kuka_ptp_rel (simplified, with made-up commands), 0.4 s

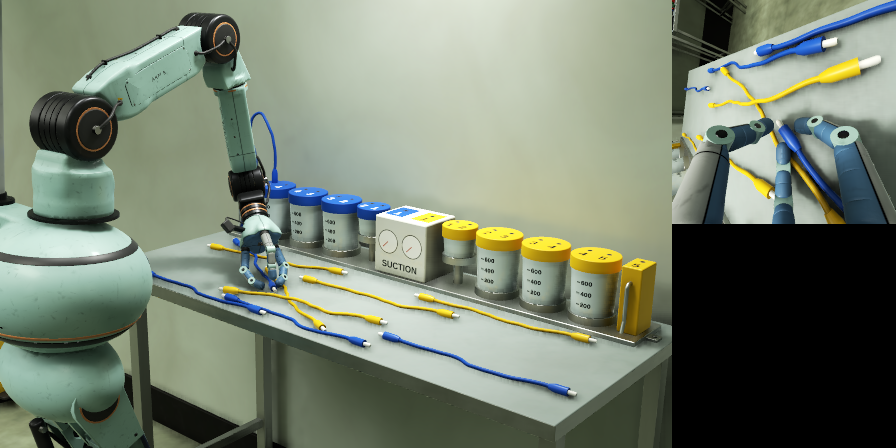R joints -4 58 105 -50 55 -12, 358 -132 23, -36 -65 -67, 32 59 -74, 28, tips 0 -22 147, 19 11 147, -19 10 147. Torso joints 315. Base. Camera -973 -1488 676, 72 64 -27, 66 -75 0

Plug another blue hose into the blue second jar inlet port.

PTP_REL {A1 0.00, A2 0.38, A3 -0.31, A4 -0.03, A5 -0.05, A6 0.06}
GRIP(28.1)
